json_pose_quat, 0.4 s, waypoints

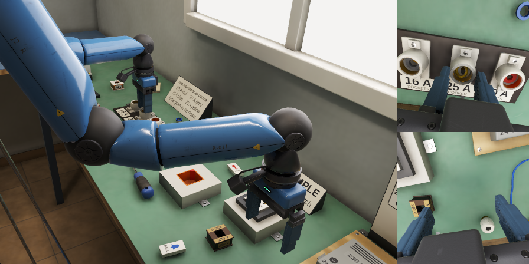R 487 -450 121, 0 0 -100, 0 -100 0, 94. L 554 273 56, 0 0 -100, -1 -100 0, 39. Base. Camera 73 -800 635, 48 72 -50, 84 -53 4
{"right": {"position": [0.487, -0.450, 0.121], "rotation": [0.000, 1.000, 0.000, 0.000], "gripper": 0.094}, "left": {"position": [0.554, 0.273, 0.056], "rotation": [0.002, 1.000, -0.005, 0.001], "gripper": 0.039}, "base": [0.000, 0.000, 0.000]}

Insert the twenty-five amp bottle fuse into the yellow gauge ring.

{"left": {"position": [0.515, 0.316, 0.095], "rotation": [0.002, 1.000, -0.004, 0.002]}}
